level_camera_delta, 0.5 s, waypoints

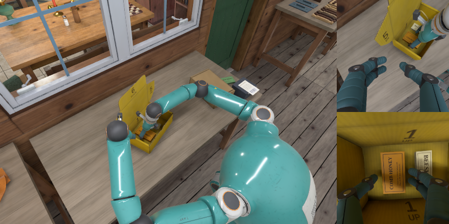R -82 963 616, -20 97 14, 51 -1 86, 67, tips 0 -42 146, 12 42 147, -12 42 147. L -169 780 468, -13 89 44, 99 11 6, 28, tips 0 23 146, 12 -22 147, -12 -22 147. Base. Camera 1006, 3 79 62, 100 -4 0

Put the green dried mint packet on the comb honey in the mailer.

R500492501500501500501t500500500i500500500m500499500 L500500500t500500500i500500500m500500500 B500500500
